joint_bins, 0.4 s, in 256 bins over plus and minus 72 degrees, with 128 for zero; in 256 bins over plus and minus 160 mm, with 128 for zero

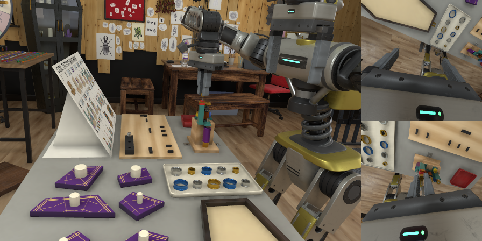R joints 117 41 -100 123 -68 86 -118, 332 -121 197, -1 0 -100, 31 -95 0, 12. L joints 131 61 -95 114 122 -109 59, 328 252 319, 0 0 -100, 0 -100 0, 110. Torso joints 401. Base. Camera 728 706 383, -35 -89 -30, -94 35 7

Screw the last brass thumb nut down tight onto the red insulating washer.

126 128 127 129 125 126 128 1 128 128 128 128 128 128 128 255 128 128 128 128
